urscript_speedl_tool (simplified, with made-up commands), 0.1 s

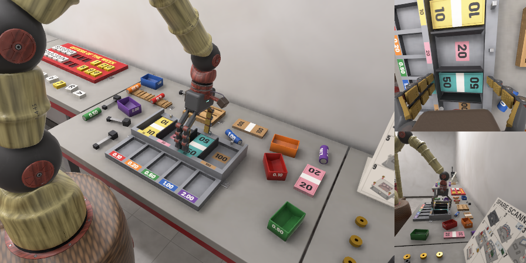R 16 595 747, -7 99 -11, 56 13 81, 130. Base. Camera 630, 2 60 80, 100 -4 0

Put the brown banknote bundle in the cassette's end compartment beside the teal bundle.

speedl(in_tool([-0.006, -0.011, -0.080, -0.10, -0.03, 0.00]), a=5)
rq_move(3)
set_base([0.000, 0.000, 0.00])
